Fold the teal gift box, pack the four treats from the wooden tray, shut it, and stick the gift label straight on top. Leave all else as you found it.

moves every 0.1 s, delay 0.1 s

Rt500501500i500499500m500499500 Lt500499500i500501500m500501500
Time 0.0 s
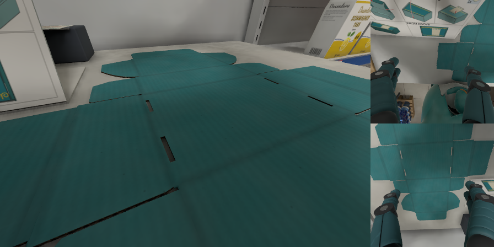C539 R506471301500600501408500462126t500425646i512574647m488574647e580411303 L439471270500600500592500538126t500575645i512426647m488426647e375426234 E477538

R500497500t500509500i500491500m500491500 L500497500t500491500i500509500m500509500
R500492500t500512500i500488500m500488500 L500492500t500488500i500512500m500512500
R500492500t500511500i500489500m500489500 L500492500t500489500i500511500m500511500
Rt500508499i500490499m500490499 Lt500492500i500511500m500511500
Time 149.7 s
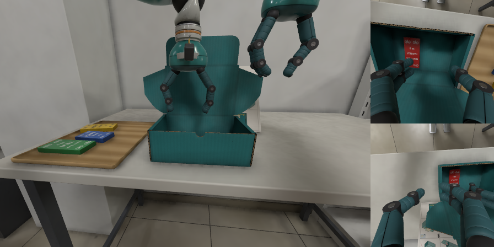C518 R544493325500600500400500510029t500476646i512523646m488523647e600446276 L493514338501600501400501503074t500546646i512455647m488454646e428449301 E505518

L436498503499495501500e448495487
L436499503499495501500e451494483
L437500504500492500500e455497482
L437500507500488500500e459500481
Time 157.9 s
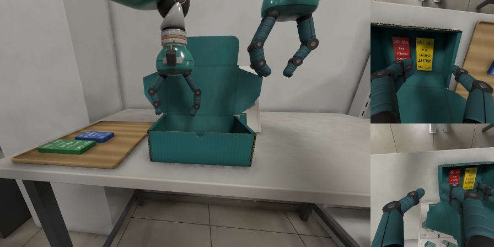C518 R544493325500600500400500510029t500476646i512523646m488523647e600446276 L486514339500600501400500504090t500554646i512447648m488447647e422448300 E505518

L434497502499493500500t500514500m500485499e448495483
L434500502499494500500t500511499e452498481
L435502506e458502481
L436505512500500501500t500502500m500499500e465504482
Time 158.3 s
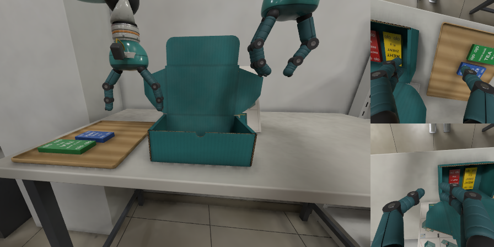C518 R544492325500600500400500510029t500476646i512523646m488523647e600446276 L458514341501600501400501496120t500570645i512432646m488432646e401448292 E505518

L438513518499505501500e474508486
L442516524500510500500e483511492
L444519527500512500500e490514497
L449518525500512501500e495513499
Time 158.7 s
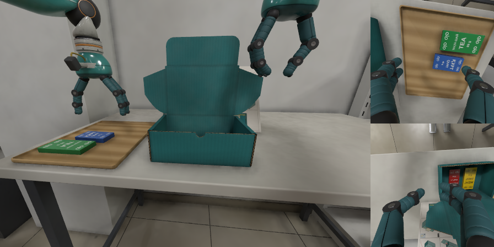C518 R544493325500600500400500510029t500476646i512523646m488523647e600446276 L431521351501600499400501508121t500570646i512432646m488431646e392452288 E505518

L469512516500508501500
L490507506
L501503501
hold
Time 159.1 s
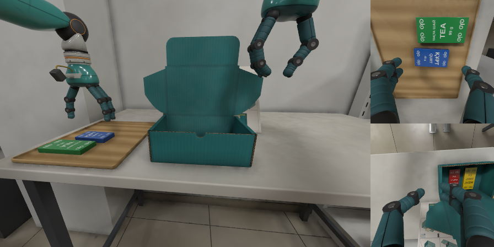C518 R544493325500600500400500510029t500476646i512523646m488523647e600446276 L423524355500600499401500515121t500570646i512432646m488431646e392455288 E505518

hold
hold
L500515500t500495500i500505500m500505500
L501529500
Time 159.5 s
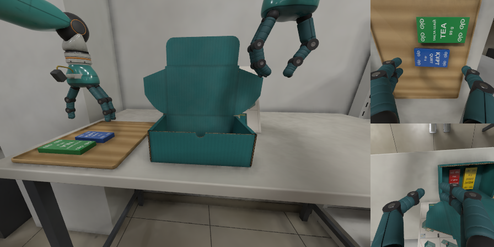C518 R544493325500600500400500510029t500476646i512523646m488523647e600446276 L424527355500600500401500515119t500569646i512433646m488432646e392456288 E505518

L501532500t500495500i500505500m500505500
L500526500i500505500m500505500
L500519500t500498500i500505500m500505500
L500512500i500505500m500505500
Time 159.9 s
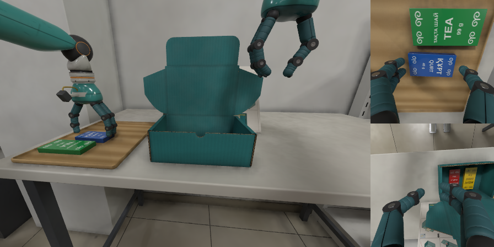C518 R544493325500600500400500510029t500476646i512523646m488523647e600446276 L424538355500600499401500515107t500564646i512440647m488439646e393462289 E505518

L500506500t500497499i500505500m500505500
Lt500497499i500505500m500505500
Lt500496500i500506500m500505500
Lt500496500i500506500m500506500
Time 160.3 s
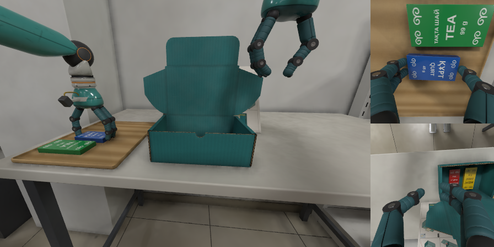C518 R544493325500600500400500510029t500476646i512523646m488523647e600446276 L424540355500600500401500515098t500560645i512445646m488445646e393463290 E505518

Lt500501500i500501500m500506500
Lt500496501i500503501m500503501
Lt500490502i500507501m500506501
Lt500484502i500511501m500509501
Lt500484501m500510500
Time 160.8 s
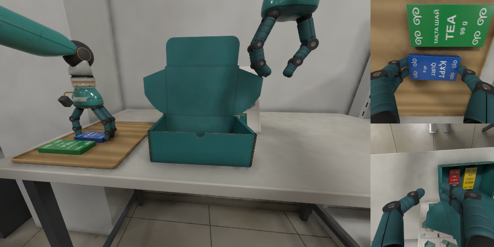C518 R544493325500600500400500510029t500476646i512523646m488523647e600446276 L424540355500600500401500515095t500559646i512447647m488447647e393463290 E505518

Lt500483500i500513500m500512500
hold
hold
Lt500484501
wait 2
L504474498e498484497
L511449495501499500500e497472495
L529448488501498500500e500474496
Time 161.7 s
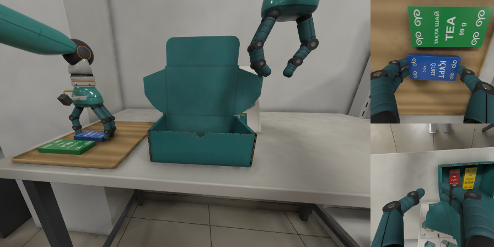C518 R544493325500600500400500510029t500476646i512523646m488523647e600446276 L425532354500600500401500515094t500559645i512447647m488447647e392456288 E505518

L545464480500497500500e507482502
L553474478499497500500e513485506
L556476480499497500500e518486508
L560483483e526491513
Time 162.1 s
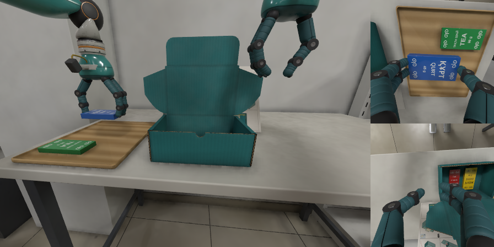C518 R544493325500600500400500510029t500476646i512523646m488523647e600446276 L444516346500600500401500511094t500559645i512447647m488447647e397449290 E505518

L563489487500499499500e533493516
L565495491e540497518
L564498495e544500517
L565500495e550501516
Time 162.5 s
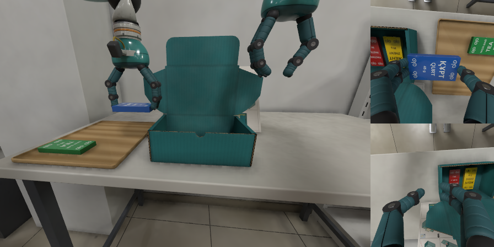C518 R544493325500600500400500510029t500476646i512523646m488523647e600446276 L472512341500600500400500509094t500559645i512447647m488447647e414447298 E505518

L565500495e553502513
L565502496e555504509
L559509496e553509506
L540530499e538518504
